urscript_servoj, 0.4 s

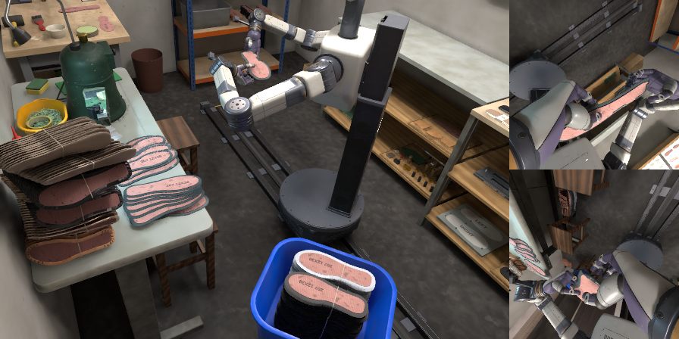R joints 58 37 -44 90 -67 90 -71, 511 -62 914, -41 91 2, 12 7 -99, 47, tips 15 16 125, 21 78 126, 4 78 125, -13 78 121, -28 80 109. L joints 65 53 -69 108 -49 63 -79, 434 47 902, -40 -90 14, -12 20 97, 0, tips 15 -39 124, 20 -54 126, 4 -52 125, -13 -49 121, -28 -50 109. Torso joints 535. Base. Camera -250 1540 1706, 30 -70 -65, -90 -44 6
servoj([1.0092, 0.6427, -0.7662, 1.5645, -1.1711, 1.5624, -1.2386]) # right
rq_move(131) # right
set_thumb([0.015, 0.016, 0.125]) # right
set_index([0.021, 0.078, 0.126]) # right
set_middle([0.004, 0.078, 0.125]) # right
set_ring([-0.013, 0.078, 0.121]) # right
set_little([-0.028, 0.080, 0.109]) # right
servoj([1.1395, 0.9292, -1.2027, 1.8798, -0.8576, 1.0982, -1.3854]) # left
rq_move(255) # left
set_thumb([0.015, -0.039, 0.124]) # left
set_index([0.020, -0.054, 0.126]) # left
set_middle([0.004, -0.052, 0.125]) # left
set_ring([-0.013, -0.049, 0.121]) # left
set_little([-0.028, -0.050, 0.109]) # left
set_torso([0.535])
set_base([0.000, 0.000, 0.0000])

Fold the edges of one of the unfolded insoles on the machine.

servoj([1.0296, 0.6790, -0.7441, 1.4463, -1.1409, 1.6497, -1.3444]) # right
set_thumb([0.015, 0.016, 0.124]) # right
set_middle([0.005, 0.078, 0.125]) # right
set_ring([-0.013, 0.078, 0.122]) # right
servoj([1.1220, 1.0507, -1.2033, 2.0109, -0.9184, 0.9404, -1.2587]) # left
set_thumb([0.016, -0.050, 0.120]) # left
set_index([0.020, -0.047, 0.123]) # left
set_middle([0.004, -0.051, 0.124]) # left
set_ring([-0.012, -0.047, 0.121]) # left
